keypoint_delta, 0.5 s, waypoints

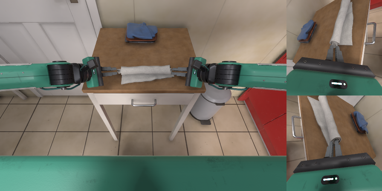R 141 453 429, -65 52 55, 14 -64 76, 7. L -130 448 427, 66 51 55, 14 64 -76, 8. Base. Head 0 56. Camera 1288, 0 83 56, 100 0 0

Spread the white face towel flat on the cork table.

R523489491500504497501498503 L476489492501503496500497503 B500500500 E500500
